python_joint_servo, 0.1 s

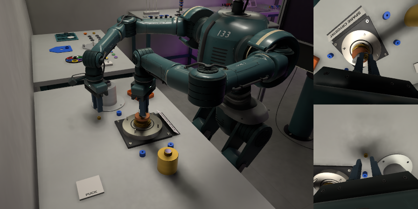R joints 90 29 -101 79 -88 78 -145, 536 -148 58, 1 0 -100, 26 -96 0, 26. L joints 91 18 -95 104 -90 85 -141, 394 12 101, 0 0 -100, 72 69 0, 14. Torso joints 404. Base. Camera 676 739 593, -36 -78 -51, -91 40 2
right.servo_j([1.564, 0.507, -1.763, 1.384, -1.542, 1.370, -2.534])
right.gripper.move(0.026)
left.servo_j([1.590, 0.322, -1.655, 1.814, -1.573, 1.490, -2.454])
left.gripper.move(0.014)
torso.move(0.404)
base.move(0.000, 0.000, 0.000)

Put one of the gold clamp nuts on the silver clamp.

left.servo_j([1.589, 0.322, -1.657, 1.813, -1.575, 1.488, -2.445])
left.gripper.move(0.029)
